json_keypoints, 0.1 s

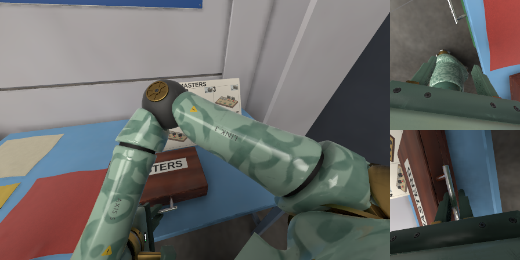R 375 -61 840, 44 -57 -69, -66 31 -68, 15. L 405 290 908, 1 -1 -100, 51 -86 1, 70. Base. Head -38 38. Camera 191 -53 1259, 62 -49 -62, -62 -79 0
{"right": {"points": [321.3, 8.0, 922.9, 386.1, -66.2, 852.2, 363.1, -55.6, 828.5]}, "left": {"points": [404.0, 290.9, 1028.4, 428.4, 251.4, 909.0, 382.5, 328.3, 907.7]}, "base": [0.0, 0.0, 0.000], "head": [-0.663, 0.664]}

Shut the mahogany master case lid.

{"right": {"points": [315.5, 15.9, 929.5, 381.3, -59.0, 860.1, 355.7, -47.2, 833.7]}, "left": {"points": [403.8, 290.9, 1028.4, 428.3, 251.4, 909.0, 382.4, 328.3, 907.8]}, "base": [0.0, -0.1, 0.000]}
